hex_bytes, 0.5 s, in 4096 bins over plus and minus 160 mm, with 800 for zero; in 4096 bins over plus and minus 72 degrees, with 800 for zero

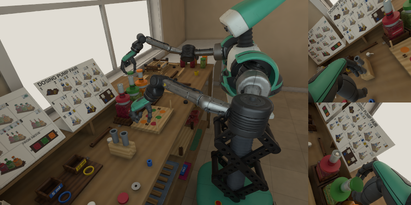R -200 385 1139, 0 100 1, -99 0 -13, 36, tips 15 19 124, 24 69 125, 6 70 126, -10 43 56, -22 42 51. L -99 464 686, 1 100 0, 97 -1 -26, 38, tips 15 -20 125, 24 -73 125, 7 -73 126, -10 -40 66, -21 -39 60. Base. Camera 670, -5 48 87, 99 10 0

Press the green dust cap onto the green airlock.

83C81B8E77EB7E6800C8180080080080080080080080080080080080080080080080080080080080080099E800800800800800800800800800800800800800800800800800800
